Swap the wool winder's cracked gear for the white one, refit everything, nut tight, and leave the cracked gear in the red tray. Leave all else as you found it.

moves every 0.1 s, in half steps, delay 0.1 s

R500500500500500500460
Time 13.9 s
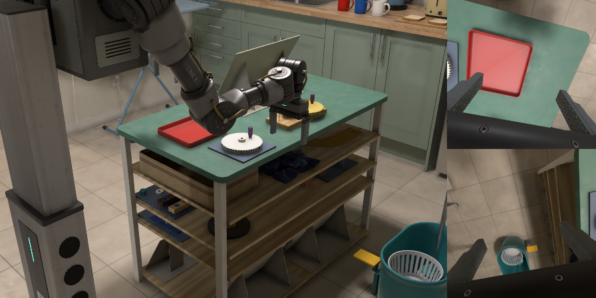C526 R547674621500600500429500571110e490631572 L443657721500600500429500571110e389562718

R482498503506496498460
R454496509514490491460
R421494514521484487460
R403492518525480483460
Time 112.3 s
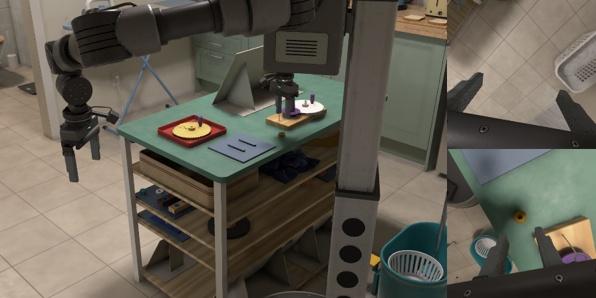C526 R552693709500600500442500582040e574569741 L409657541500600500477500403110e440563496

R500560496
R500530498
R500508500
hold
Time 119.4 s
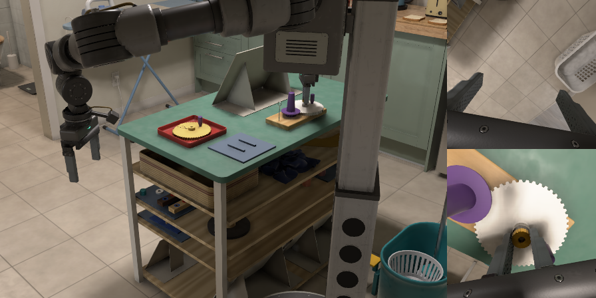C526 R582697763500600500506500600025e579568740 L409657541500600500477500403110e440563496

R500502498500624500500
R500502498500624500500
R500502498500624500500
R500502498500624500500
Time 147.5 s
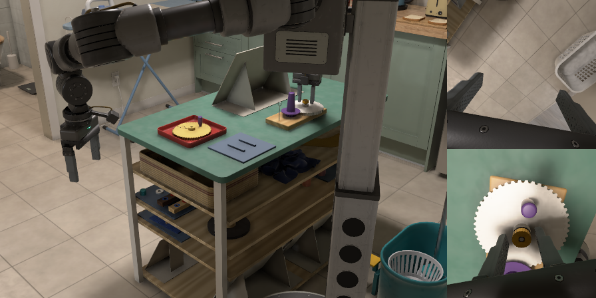C526 R582698763500600500596500471040e581569740 L409657541500600500477500403110e440562496

R500500500500378500500
R500500500502378500500
R500498500500378500500
R500498498500378500500
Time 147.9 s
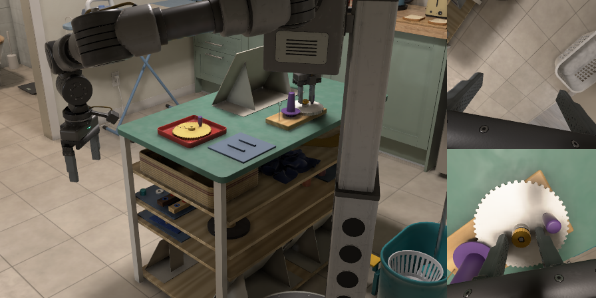C526 R582698763500600500587500549040e580569740 L409657541500600500477500403110e440562496

R500500500500378500500
R498500500500378500500
R500500500500378500500
R500500500500378500500
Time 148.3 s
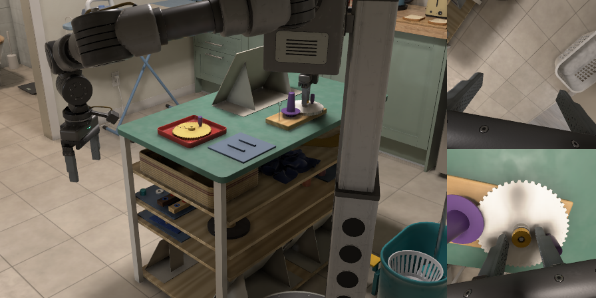C526 R582698763500600500526500597040e580568740 L409657541500600500477500403110e440562496

R500500500500378500500
R502500500500378500500e490500503
R500500498500402500500
R500500500500444500500
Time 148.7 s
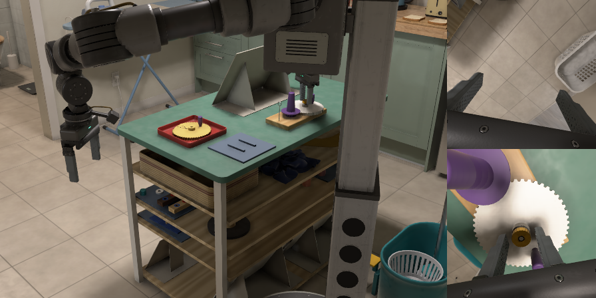C526 R582698763500600500449500586040e579568740 L410657541500600500477500403110e440563496

hold
R502498500
hold
hold
R500500500500500500460
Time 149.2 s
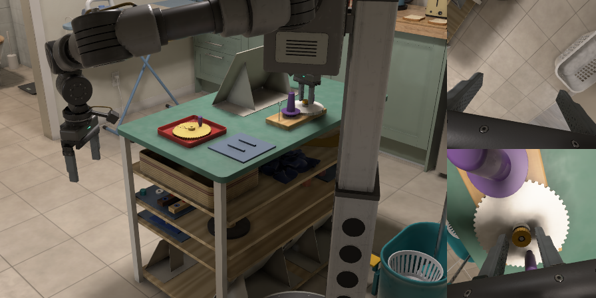C526 R582698763500600500437500577040e579568741 L409657541500600500477500403110e440563496

hold
hold
hold
hold
hold
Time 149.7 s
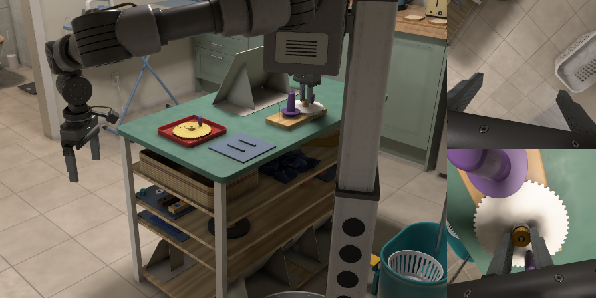C526 R582698763500600500437500577026e579568741 L409657541500600500477500403110e440563496

R500500500500508500500
R500500500500546500500
R500500500500588500500
R500500500500614500500
R500500500500620500500
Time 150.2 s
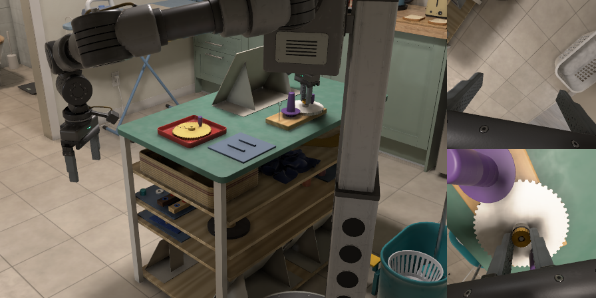C526 R582698763500600500459500591026e579568741 L409657541500600500477500403110e440563496

R500500500500622500500
R500500500500624500500
R500500500500622500500
R500500500500622500500
